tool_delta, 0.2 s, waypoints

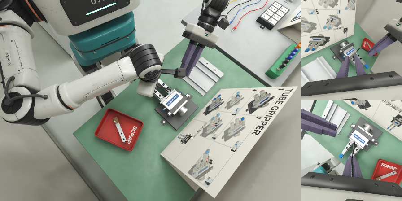R 28 569 271, 12 97 23, -27 25 -93, 4. L 148 562 326, -33 66 -67, -85 -52 -9, 21. Base. Camera 703, 2 94 34, 100 -3 0

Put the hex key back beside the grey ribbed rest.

R521488493513502528496 L518512500497504471500 B500500500
